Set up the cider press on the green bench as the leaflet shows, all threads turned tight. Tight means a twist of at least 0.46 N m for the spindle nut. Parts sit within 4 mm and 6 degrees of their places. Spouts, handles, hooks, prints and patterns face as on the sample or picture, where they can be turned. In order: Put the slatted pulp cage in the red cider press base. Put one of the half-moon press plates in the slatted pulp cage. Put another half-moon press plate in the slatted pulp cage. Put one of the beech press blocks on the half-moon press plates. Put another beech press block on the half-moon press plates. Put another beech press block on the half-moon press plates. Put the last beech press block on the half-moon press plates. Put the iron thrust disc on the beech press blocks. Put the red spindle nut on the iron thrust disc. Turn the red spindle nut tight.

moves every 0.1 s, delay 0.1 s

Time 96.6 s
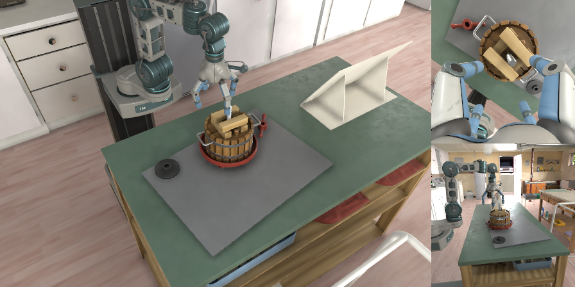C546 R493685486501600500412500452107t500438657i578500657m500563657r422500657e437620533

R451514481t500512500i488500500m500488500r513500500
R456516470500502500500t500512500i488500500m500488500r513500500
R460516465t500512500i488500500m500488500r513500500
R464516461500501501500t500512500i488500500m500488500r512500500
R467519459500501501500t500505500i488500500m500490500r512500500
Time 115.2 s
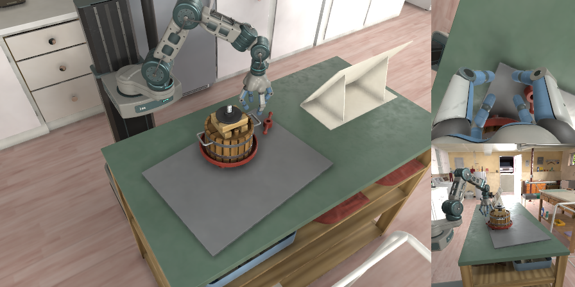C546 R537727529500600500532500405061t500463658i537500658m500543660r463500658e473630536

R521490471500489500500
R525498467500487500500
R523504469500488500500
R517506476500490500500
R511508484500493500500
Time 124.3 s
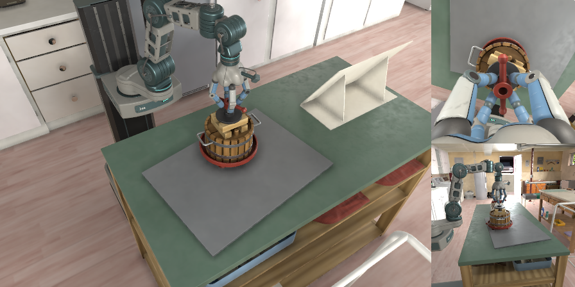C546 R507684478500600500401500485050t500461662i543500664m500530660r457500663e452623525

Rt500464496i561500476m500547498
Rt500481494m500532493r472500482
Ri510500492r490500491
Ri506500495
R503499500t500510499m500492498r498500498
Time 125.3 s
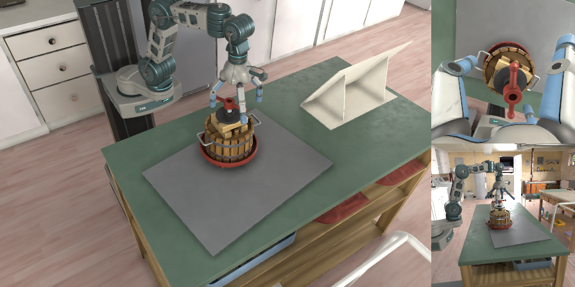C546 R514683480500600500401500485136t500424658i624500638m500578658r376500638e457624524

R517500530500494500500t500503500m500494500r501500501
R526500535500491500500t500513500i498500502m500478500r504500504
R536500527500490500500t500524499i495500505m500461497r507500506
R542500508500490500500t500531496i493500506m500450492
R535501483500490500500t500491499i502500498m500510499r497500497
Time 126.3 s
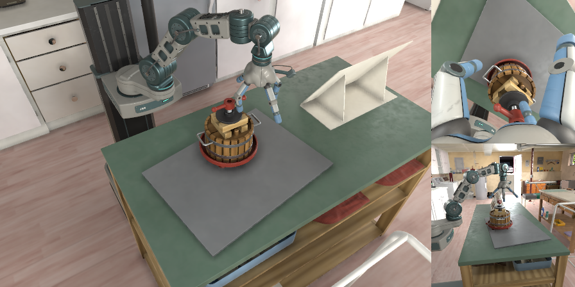C546 R529684477499600500412499453118t500432658i624500638m500569657r376500638e472634517

R450499516500490500500
R460499536500489500500
R479500548500489501500m500499500
R500501553500490501500
R522501544500490501500
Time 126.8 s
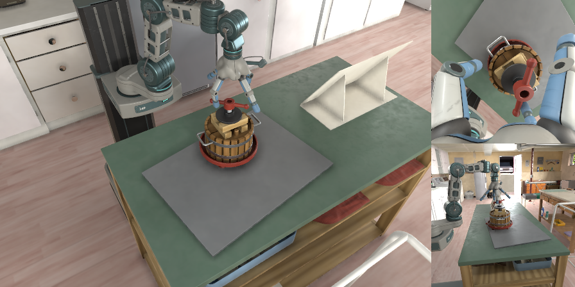C546 R510684491501600499423500437118t500432658i624500638m500569658r376500638e450622529

R538501528501490501500
R543501506501490501500m500498500
R538502483500490500500m500497500
R522502465500489500500m500496500
R501501455500490499500
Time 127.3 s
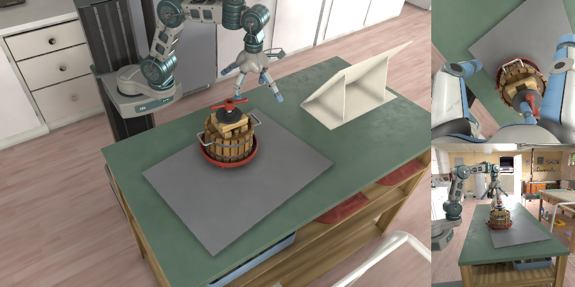C546 R528684496500600500436500423118t500432658i624500638m500569657r376500638e462625529

R478500458500490499500
R458500470500490499500m500501500
R449500492500489500500m500503500
R448500514500490500500
R459500534499490500500m500504500
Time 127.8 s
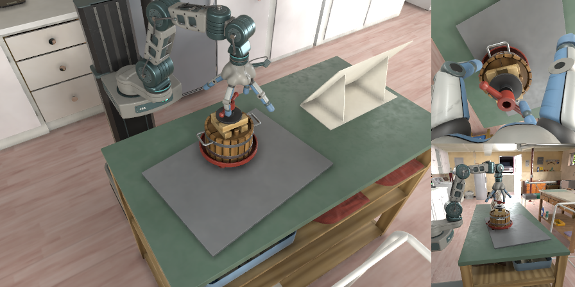C546 R512685482500600500452500412115t500432658i624500638m500566657r376500638e455624522

R476500547500490500500m500504500
R494500547500491501500
R507501536500493502500
R511501521501496501500m500499500
Rm500498500
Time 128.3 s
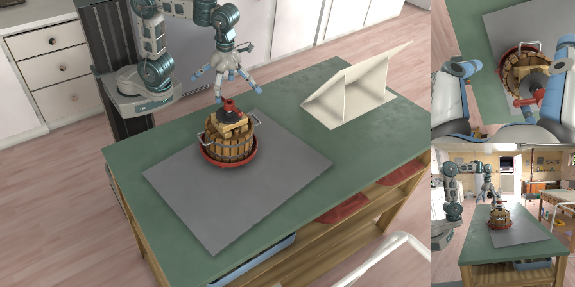C546 R505685502500600499466499406121t500432658i624500638m500571657r376500638e440620536

Rm500497500
R500499500500500500500m500497500
hold
Rm500497501
R500500500
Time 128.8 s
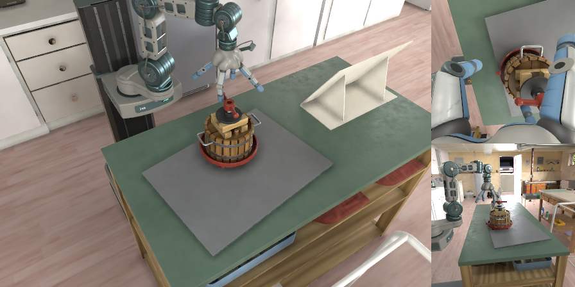C546 R506685503500600500467500406120t500432658i624500638m500570657r376500638e441620536

R504500502500499500500
R513500506500497500500m500497500
R524501505500494500500m500496500
R535501496500491500500
R535501480500490500500
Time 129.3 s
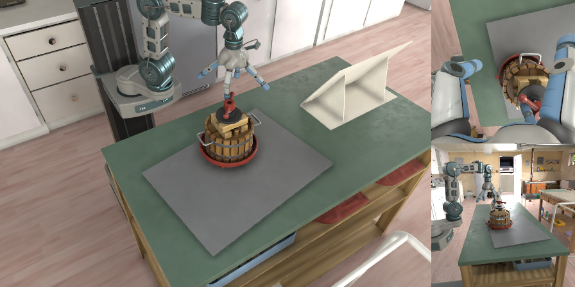C546 R513685505500600500472500404119t500432658i624500638m500569658r376500638e446621535

R524501464500489500500
R503501454500489499500
R479501454500490499500m500502500
R460500466500490499500m500504500
R448500487500490500500m500505499
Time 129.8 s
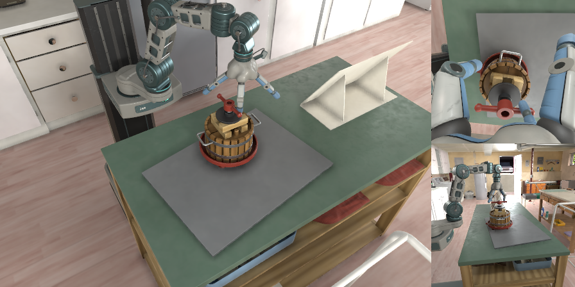C546 R515686486500600500491500400114t500432658i624500638m500564658r376500638e456624524

R447500509499490500500
R456500529499490500500m500504499
R474500542500490500500m500503500
R496500547501490501500m500501500
R517501540501490501500m500499500
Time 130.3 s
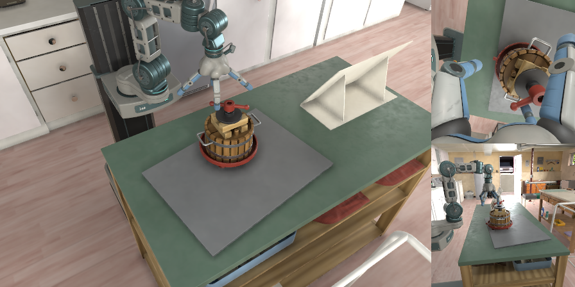C546 R495686496501600499511499401122t500432658i624500638m500572657r376500638e434620533

R535501524500490501500m500496500
R541501503500489501500m500495501
R539501480501489500500m500495501
R524501462501490500500
R503501450500490499500
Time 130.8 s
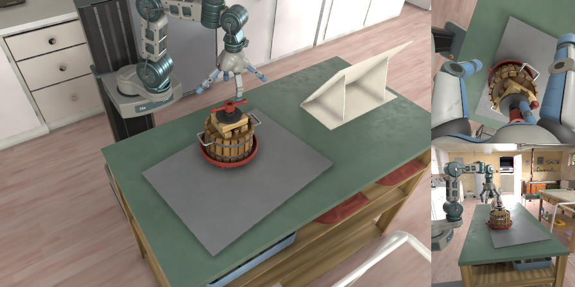C546 R512686499499600500529500404116t500432658i624500638m500567658r376500638e445621532

R481501452500489499500
R460501463500490499500m500502500
R449500481499490499500m500503500
R447500504499490500500
R457500525500490501500m500503499
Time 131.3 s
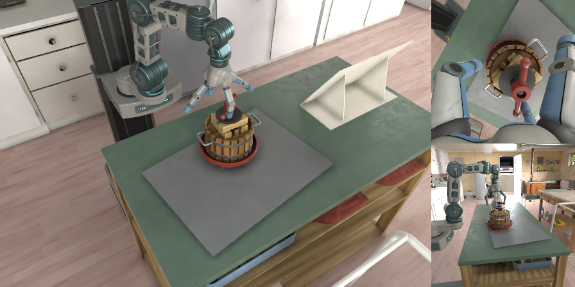C546 R496687482501600500547499412118t500432658i624500638m500568658r376500638e440621524

R474500540500490501500
R496500544500490501500
R519500539500490501500m500497500
R535501522501490501500m500496501
R543501500501489500500m500495501
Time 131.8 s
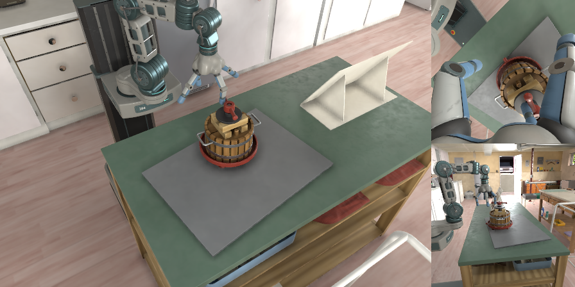C546 R492687500500600499563499422120t500432658i624500638m500571657r376500638e427620534

R539501478501489500500
R526501459500490499500
R511502453500491499500
R496501459500493499500m500502500
R491500474499495500500m500503500
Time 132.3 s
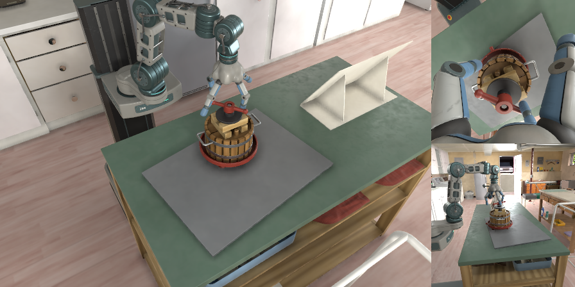C546 R506688485500600501576501435115t500432658i624500638m500565658r376500638e444622524

R493499488m500503499
hold
R500500500
Rm500502500
Rt500504499m500495500
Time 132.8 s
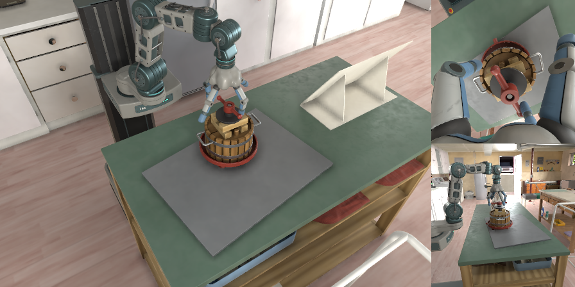C546 R504688481500600500578500437117t500432658i624500638m500568657r376500638e444622521

R501500500500504499500t500511500m500487501
R501500500500508500500t500511500m500487500
R502500500500513500500t500512500m500488500
R504500499500517500500t500512500m500488500
R504500498500519500500t500502500m500493500
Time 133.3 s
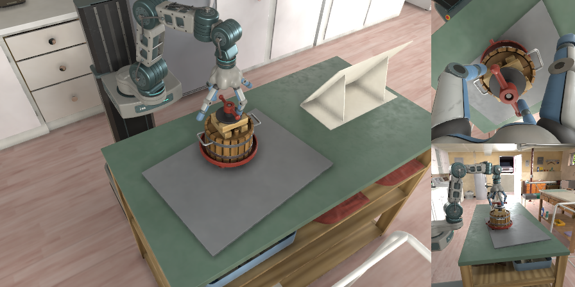C546 R505688480500600500568500427094t500445658i624500638m500558658r376500638e444622521

R504500498500519500500t500507499i498500502m500488499r502500502
R503500497500519500500t500517496i494500506m500471493r505500504
R503500497500519500500t500530491m500457485r507500506
R502500496500519500500t500529490i493500506m500456482r507500505
R502499497500519500500t500488503i504500496m500513503r496500497
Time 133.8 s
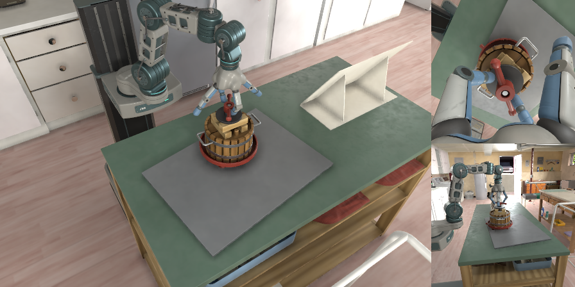C546 R507688479500600500539500408041t500470652i619500643m500531653r381500642e448623521

R501499499500519500500t500477507m500524506
R501499499500518499500t500474507i506500495m500529506r494500495
R500500498500517499500t500491502i503500497m500514502
R500500499500517500500t500499500m500501500r499500499
R500500501500522500500m500496500
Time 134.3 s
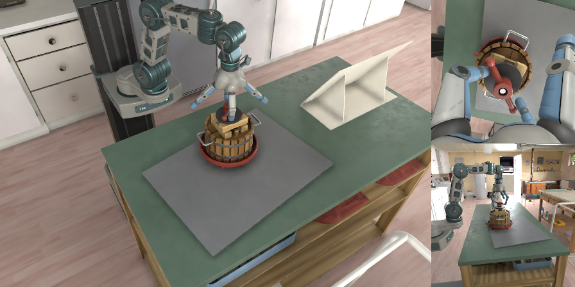C546 R507688477500600500507500400083t500450658i623500639m500552658r377500638e449623521

R500500500500528500500t500502500m500496500
R500500499500531500500
R500500500500532500500t500510498i498500502m500486497r504500503
R500500500500532500500t500517496i495500505m500476493r507500506
R500500500500532500500t500514496i493500506m500479494
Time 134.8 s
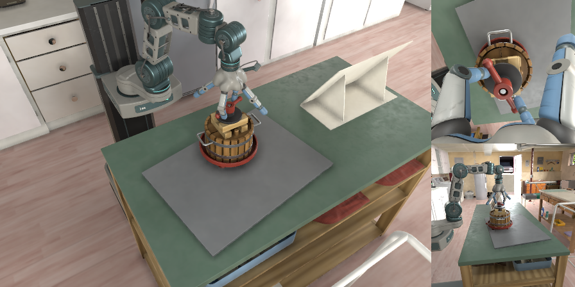C546 R507688478500600500456500410069t500456657i623500639m500544657r378500639e451623523

R500500500500527500500t500503499i493500506m500492498r507500505
R500500500500519500500t500495502i493500506m500504502r507500505
R500500500500510500500t500493503i493500505m500508503r507500505
Rt500494502i496500503m500509503r507500505
Rt500495501i499500501m500508502
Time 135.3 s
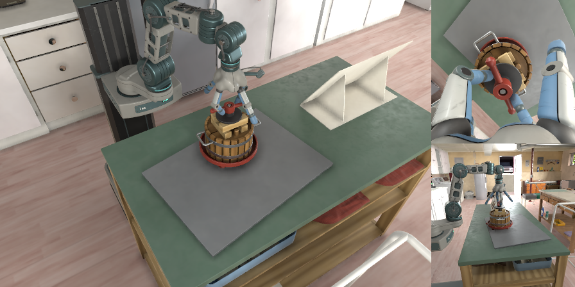C546 R507688477500600500427500432057t500460657i613500648m500536655r388500647e452623524

R500499500499500500500t500494501i509500492m500510502r487500490
Ri508500493m500508501
R500500501r488500491
Ri506500494r495500495
Rt500499500i505500496
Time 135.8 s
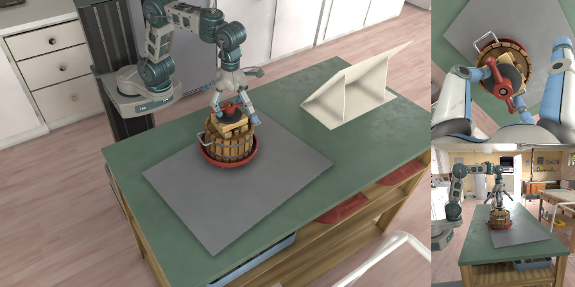C546 R507688478500600500427500432074t500453658i620500642m500546657r377500639e452623524

hold
R500496500500495500500
R500490500500488500500
R500486500500483500500
R499485500500480500500
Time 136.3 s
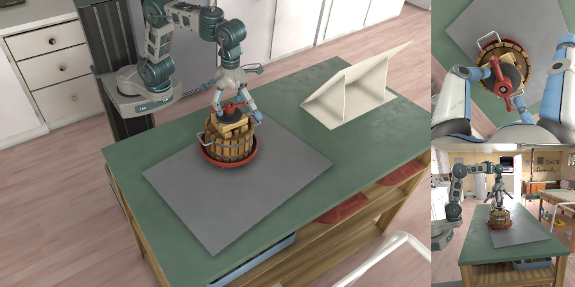C546 R507685478500600499435500424075t500453658i624500638m500547657r376500638e452623524

R499488499500471500500
R500494499500458500500
R500499500500449501500e498501495
R500501500500446501500
R500500501500445501500
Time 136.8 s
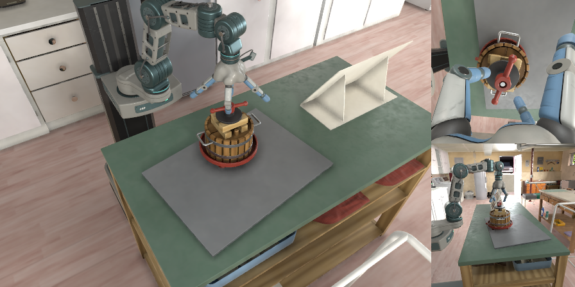C546 R507681478500600500499500400075t500453658i624500638m500547657r376500638e451623522

R500500500500445500500e497500496
R499500499499446500500
R500500501499446500500e497500498
R499500500499446500500
R500500500500446501500e499501497
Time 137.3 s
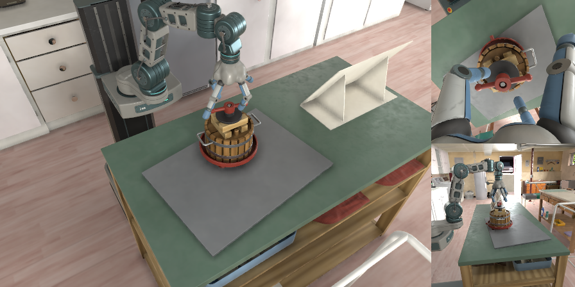C546 R507681478501600500584499445075t500453658i624500638m500547657r376500638e449623520

R500500500500446501500
R501500500500446500500e500500498
R500500499499446500500e500500500
R500500500499445500500
R500503500499454501500e498501499
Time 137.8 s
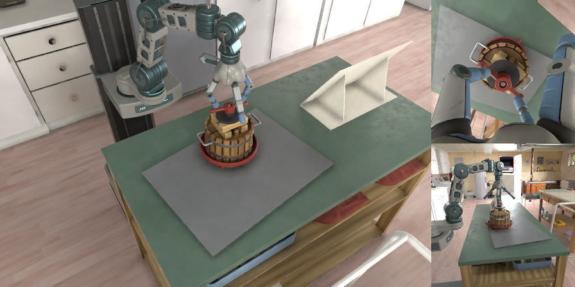C546 R507682478500600500592500540075t500453658i624500638m500547657r376500638e448624518

R499509499500468500500
R500514501500480500500
R499515501500488500500
R500510500500499500500
R500504501500512500500
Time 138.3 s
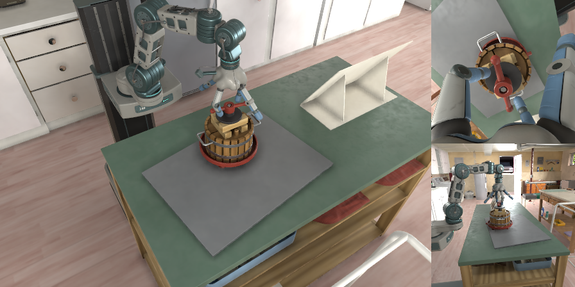C546 R507687478500600500564500576075t500453658i624500638m500547657r376500638e446624516

R500501500500526500500
R500500500500537500500
R500500500500544500500
R500500500500545500500
R500500500500545500500
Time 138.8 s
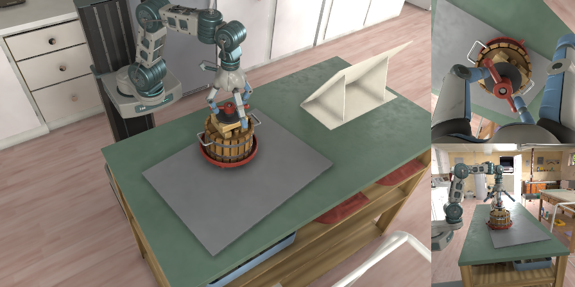C546 R507688478500600500596500528076t500453658i624500638m500547657r376500638e447624518

R500500500500546500500
R500500500500546500500
R500500500500545499500
R500500500500545499500
R500500500500545500500
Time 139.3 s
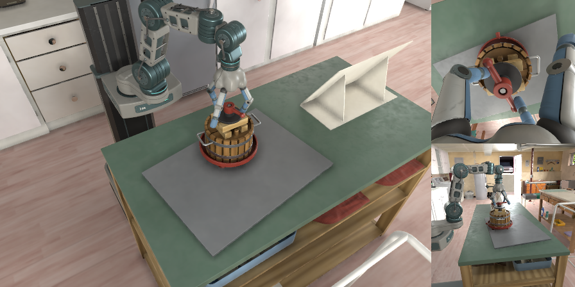C546 R507688478500600499586499448076t500452658i624500638m500547657r376500638e449623521

R500500500500545500500
R500500500500545500500
R500500500500540500500t500501499
R500500500500531500500
R500500500500519500500
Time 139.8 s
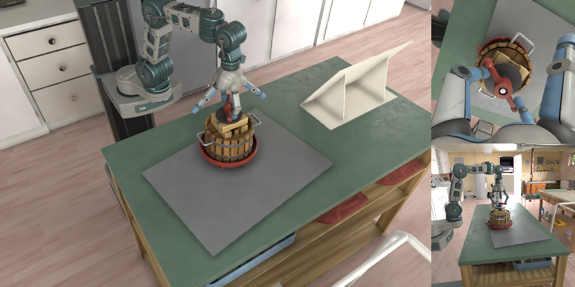C546 R507688478500600500525500403076t500453657i624500638m500547657r376500638e451623523

hold
hold
R500500500500502500500
R500500500500512499500t500500501
R500500500500523499500
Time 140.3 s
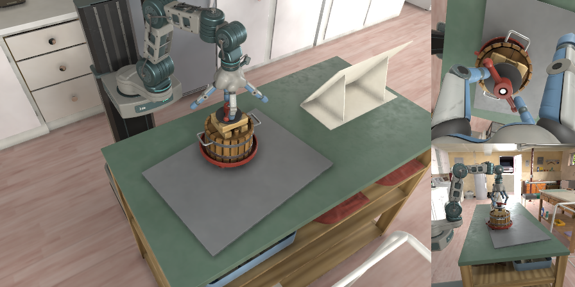C546 R507688478500600500511500401075t500453657i624500638m500547657r376500638e452623524

R500499500500529500500
R500500500500531500500
R500500500500531500500
R500500500500528500500
R500500500500518500500
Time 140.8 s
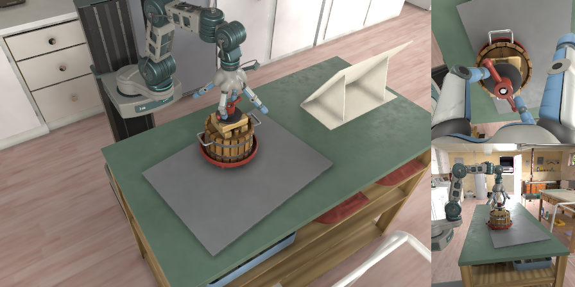C546 R507688478500600500460500408076t500453658i624500638m500548658r376500638e453623525

hold
hold
hold
R500500500500513500500
R500500500500523500500
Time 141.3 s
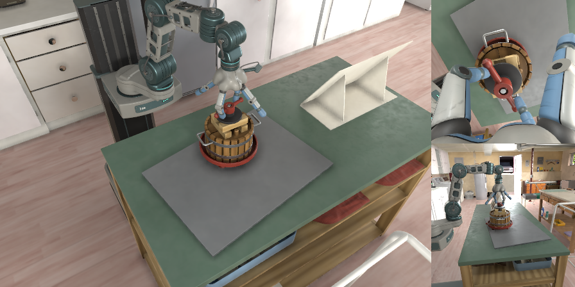C546 R507688478500600500450500414076t500453658i624500638m500548658r376500638e453623526

R500500500500519500500t500500499
hold
hold
Rm500498500
hold
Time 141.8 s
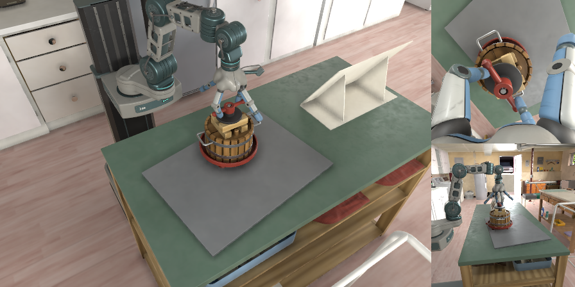C546 R507688478500600499435500424077t500452657i624500638m500548658r376500638e454623527

R500499500500506500500
R500499500500511500500
R500499500500512500500
Rm500498499
Rt500501500m500497499
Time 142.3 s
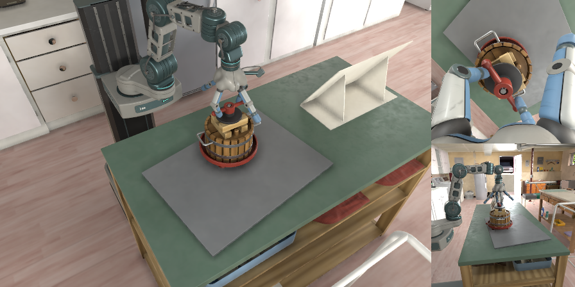C546 R507688478500600499429499429077t500452657i624500638m500548658r376500638e454623527

hold
hold
R500499500500498499500t500486501m500511500
R500497500500492499500t500471499m500527499
R500487500500494500500t500461498m500537498
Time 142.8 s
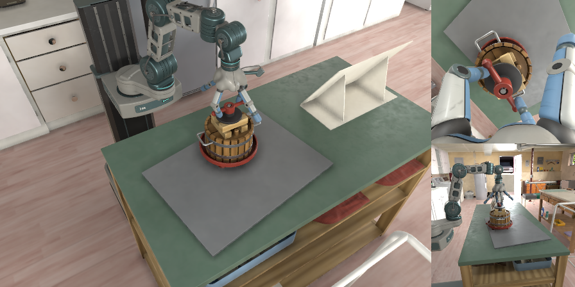C546 R507688478500600499433500426086t500447658i624500638m500551657r376500638e454623527

R500476501499498499500t500476498m500524499
R496468504496501495500t500495500m500509500
R491465507492501490500t500505501m500499501
R485468512489500487500t500506501m500497501e464492536
R481474516488500486500e459496544
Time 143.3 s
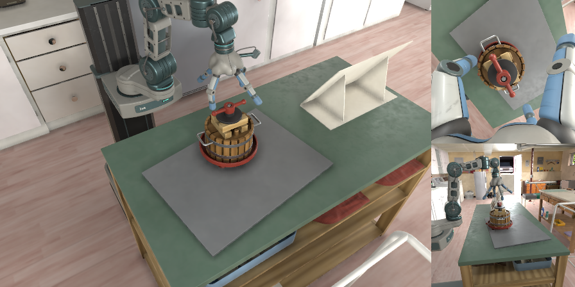C546 R505674479510599491435500424139t500421657i624500638m500578657r376500638e448621531

R479480520488500487500e455502546
R477485520488500487500
R478490519490500488500
R481494517492500491500
R485496513494500494500
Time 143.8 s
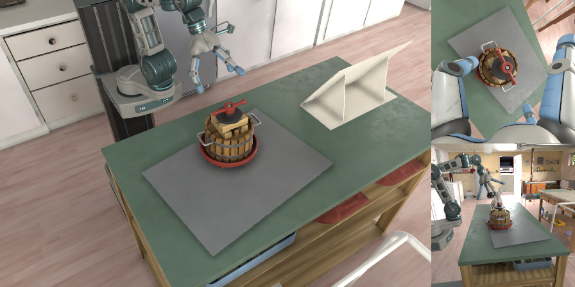C546 R495665489533590471435499424136t500423657i624500638m500577658r376500638e425623554

R489498510496500496500
R492499507
R495499503500500499500
hold
hold
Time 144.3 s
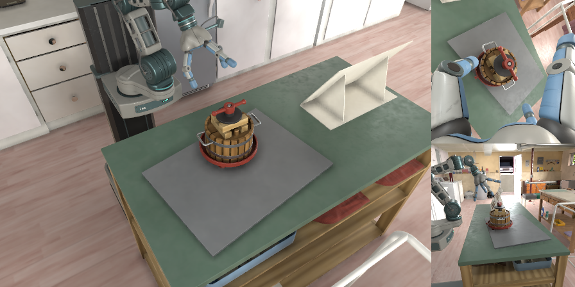C546 R490664492538586466435499424136t500423657i624500638m500577658r376500638e416629562

hold
hold
hold
hold
hold
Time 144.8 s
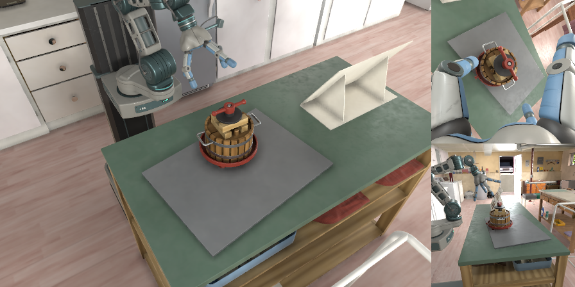C546 R490664492538586467435499424136t500423657i624500638m500577658r376500638e416629562

hold
hold
hold
hold
hold
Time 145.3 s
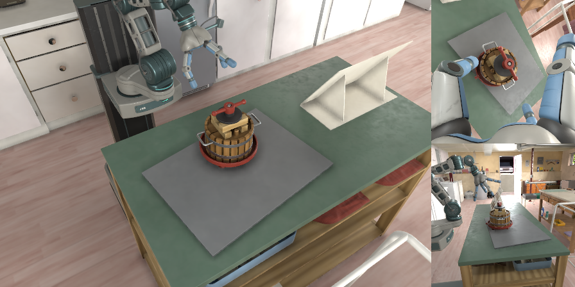C546 R490664492538586467435499424136t500423657i624500638m500577658r376500638e416629562

done
